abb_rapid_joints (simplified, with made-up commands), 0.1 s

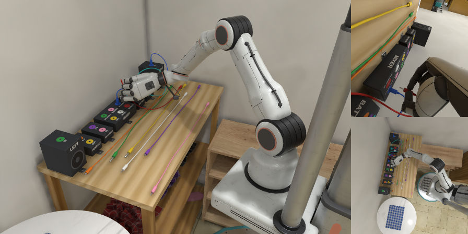R joints 21 40 95 -65 -72 -10, 815 -47 956, 93 9 -36, -10 100 0, 0, tips 25 52 154, 27 78 157, 9 64 88, -14 62 79, -31 60 71. Torso joints 503. Base. Camera -112 773 1620, 50 -67 -55, -80 -60 1
MoveAbsJ [20.7,40.1,95.3,-64.6,-71.9,-10.0], v10, fine, tool0;
g_MoveTo 0.0;
Set_thumb [25.5,52.5,154.3];
Set_index [26.8,77.7,156.5];
Set_middle [9.3,64.3,88.4];
Set_ring [-14.1,61.8,78.6];
Set_little [-31.2,60.0,71.4];
Set_torso [502.8];
Set_base [0.0,0.0,0.0];

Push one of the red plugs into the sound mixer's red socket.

MoveAbsJ [20.8,41.4,95.3,-64.0,-72.1,-11.2], v60, fine, tool0;
g_MoveTo 0.1;
Set_thumb [27.1,60.9,150.1];
Set_index [27.9,70.6,152.6];
Set_middle [9.3,64.3,88.5];
Set_ring [-15.2,62.6,77.4];
Set_little [-31.4,60.5,71.0];
